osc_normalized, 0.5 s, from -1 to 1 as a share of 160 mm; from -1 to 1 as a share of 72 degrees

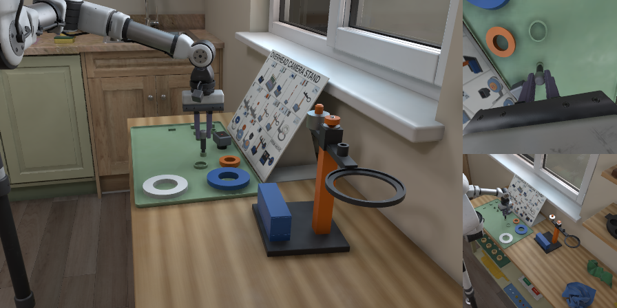R 610 356 72, 0 0 -100, -100 -9 0, 19. Base. Camera 630 -788 492, 5 92 -39, 100 -5 1

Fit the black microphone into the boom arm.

[0.012, -0.040, 0.437, 0.000, 0.000, 0.000, 1.00, 0.000, 0.000, 0.000]
